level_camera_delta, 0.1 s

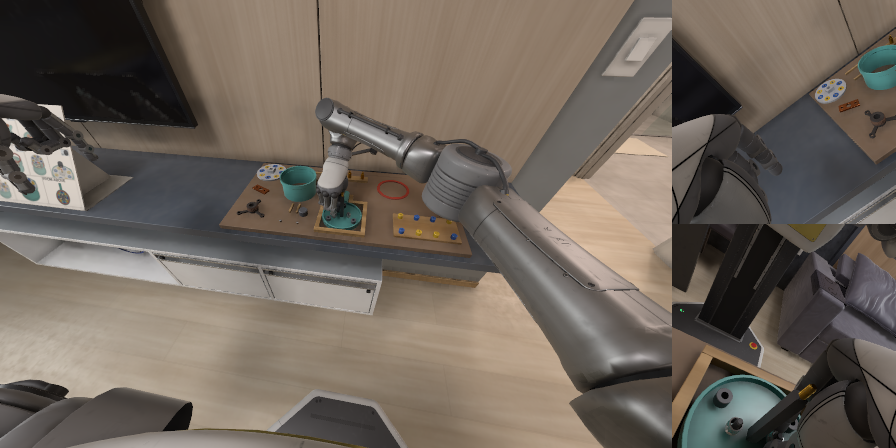R -2 440 486, -1 100 -3, -39 -3 -92, 3, tips 16 36 134, 18 61 136, 7 49 68, -12 47 60. L -481 212 346, 1 100 -1, -17 0 -99, 62, tips 10 4 134, 16 -103 135, 7 -47 80, -10 -44 72. Base. Head 9 45. Camera 480, 0 71 70, 100 0 0

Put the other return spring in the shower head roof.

R500500501500500500501t500500500i500500500m500500500r500500500 L528527538500505497487t502491499i500510498m500501501r500500500 B500500500
